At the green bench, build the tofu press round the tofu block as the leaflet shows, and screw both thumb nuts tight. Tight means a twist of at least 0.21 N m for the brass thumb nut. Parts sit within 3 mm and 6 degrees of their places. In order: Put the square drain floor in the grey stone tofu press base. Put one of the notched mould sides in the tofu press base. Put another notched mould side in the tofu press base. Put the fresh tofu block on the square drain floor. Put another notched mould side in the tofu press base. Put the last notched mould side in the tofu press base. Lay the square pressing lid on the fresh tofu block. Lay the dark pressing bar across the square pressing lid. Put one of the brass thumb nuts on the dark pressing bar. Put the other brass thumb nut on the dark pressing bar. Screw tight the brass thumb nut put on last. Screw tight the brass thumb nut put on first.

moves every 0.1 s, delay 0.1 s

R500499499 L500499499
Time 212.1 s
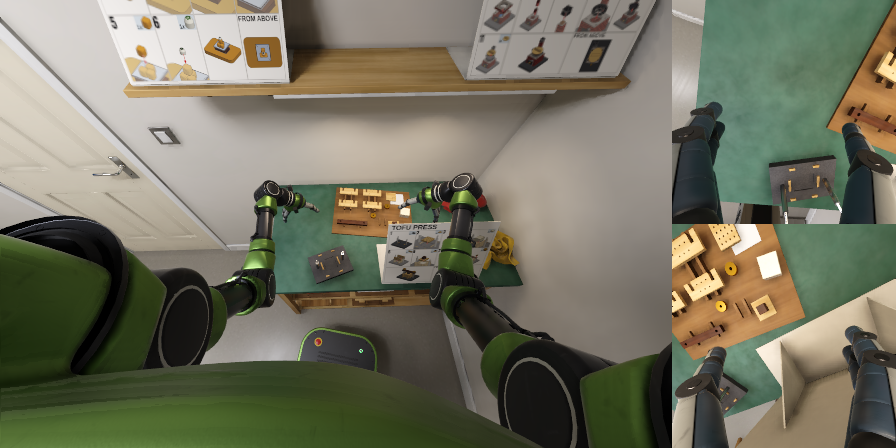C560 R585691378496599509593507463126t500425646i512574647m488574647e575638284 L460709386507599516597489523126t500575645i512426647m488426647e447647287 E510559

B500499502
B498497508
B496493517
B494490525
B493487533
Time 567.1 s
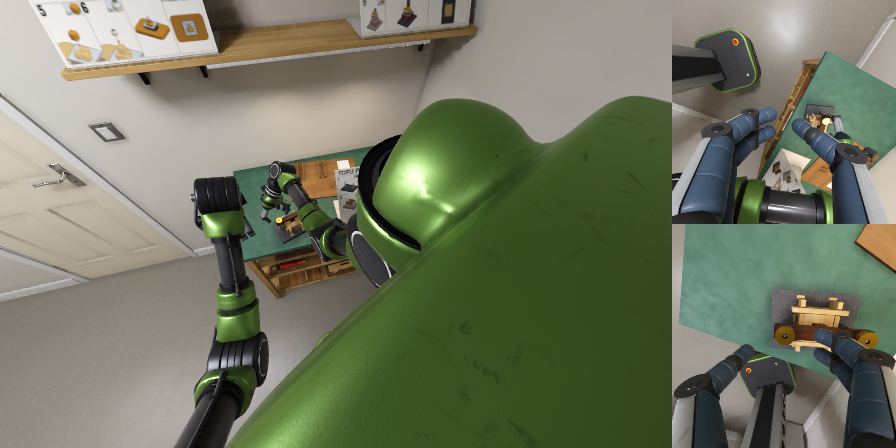C558 R435698390489599509573502569068t500457645i512542647m488542646e502643322 L433640335501600499442501582016t500517646i512484646m488484647e453634251 E446557

R505461497520499519500
R503470497515499514500
R502482498509499508500
L499500499
R500497500502500502500
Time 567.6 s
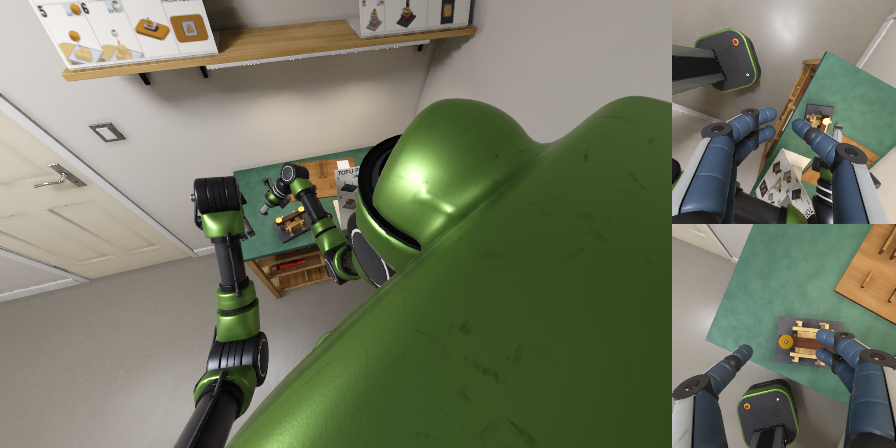C558 R436686390468590529571502571070t500456645i512543647m488543647e509649312 L433640336501600499442501582016t500517646i512484646m488484647e452634252 E446557

hold
hold
hold
hold
hold
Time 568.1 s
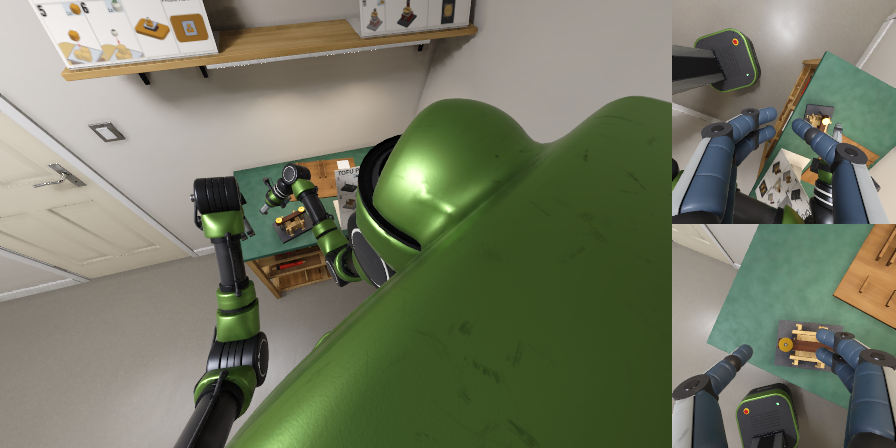C558 R436686390467590530571502570070t500456645i512543647m488543647e509649311 L433640335501600499442501582016t500517646i512484646m488484647e453634251 E446557

hold
hold
hold
hold
hold
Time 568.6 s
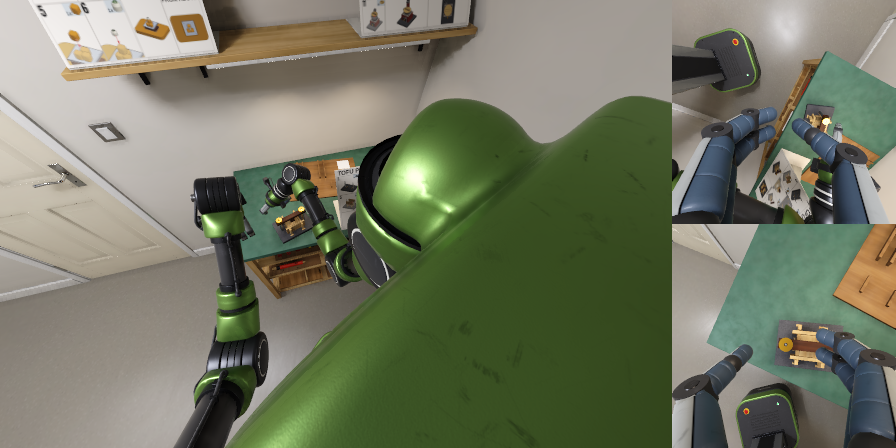C558 R436686390467590530571502570070t500456645i512543647m488543647e509649311 L433641335501600499442501582016t500517646i512484646m488484647e453634251 E446557

hold
hold
hold
hold
hold
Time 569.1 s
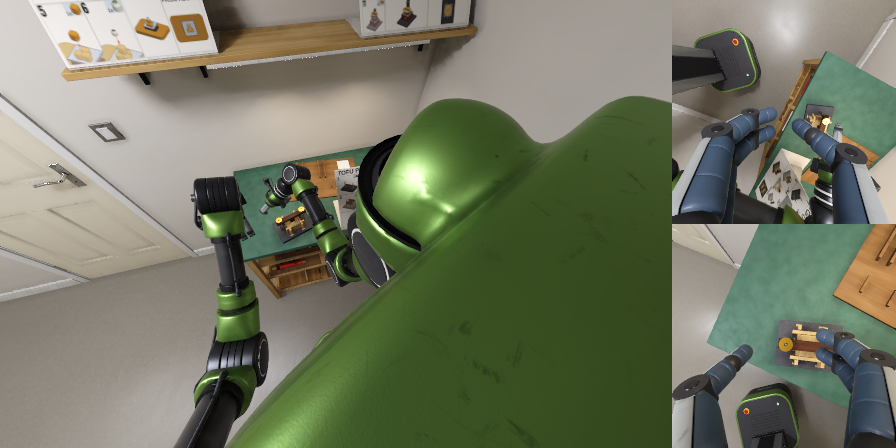C558 R436685390467590530571502570070t500456645i512543647m488543647e509649311 L433640335501600499442501582016t500517646i512484646m488484647e453634251 E446557

done
